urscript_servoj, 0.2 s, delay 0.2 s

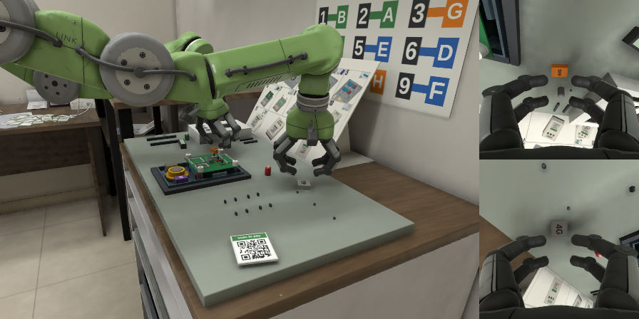R joints 2 29 28 43 151 116 -10, 657 -171 908, 10 17 -98, -87 49 0, 34, tips 18 -25 131, 18 25 131, -18 24 130, -18 -25 130. L joints -18 -6 49 66 132 113 87, 564 91 902, 31 10 -95, -32 95 0, 31, tips 19 24 131, 18 -23 131, -18 -24 131, -18 24 131. Torso joints 758. Base. Camera 272 -703 1184, 37 85 -36, 92 -40 1
servoj([0.0301, 0.5086, 0.4930, 0.7479, 2.6435, 2.0283, -0.1709]) # right
rq_move(187) # right
set_thumb([0.018, -0.025, 0.131]) # right
set_index([0.018, 0.025, 0.131]) # right
set_middle([-0.018, 0.024, 0.130]) # right
set_ring([-0.018, -0.025, 0.130]) # right
servoj([-0.3163, -0.1019, 0.8470, 1.1482, 2.2958, 1.9789, 1.5263]) # left
rq_move(192) # left
set_thumb([0.019, 0.024, 0.131]) # left
set_index([0.018, -0.023, 0.131]) # left
set_middle([-0.018, -0.024, 0.131]) # left
set_ring([-0.018, 0.024, 0.131]) # left
set_torso([0.758])
set_base([0.000, 0.000, 0.0000])

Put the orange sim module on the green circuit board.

set_index([0.018, 0.024, 0.130]) # right
set_middle([-0.018, 0.025, 0.130]) # right
servoj([-0.3193, -0.0940, 0.8002, 1.1451, 2.3225, 1.9158, 1.5696]) # left
rq_move(215) # left
set_thumb([0.019, 0.018, 0.131]) # left
set_index([0.018, -0.017, 0.131]) # left
set_middle([-0.018, -0.017, 0.131]) # left
set_ring([-0.018, 0.017, 0.131]) # left
set_base([0.000, 0.000, 0.0001])
